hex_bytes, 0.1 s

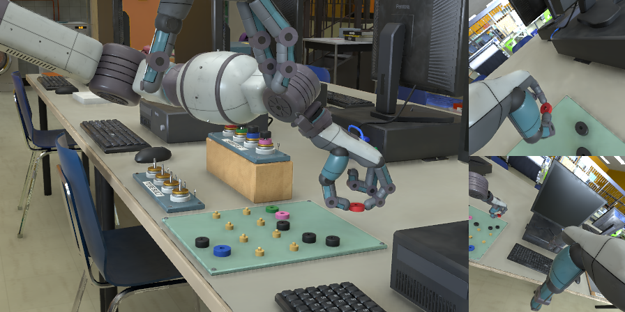R -22 86 750, 0 100 0, 98 0 20, 119, tips 21 -14 152, 30 130 154, 6 130 155. L 230 380 1174, 4 100 1, -99 4 -10, 12, tips 24 -35 133, 26 -80 135, 9 -55 79. Base. Camera 428, 0 23 97, 100 -1 0

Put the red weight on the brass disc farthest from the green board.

80080080080080080000080080080080080080080080080075A8E67A0800800800FFF800800800800800800800800800800800800
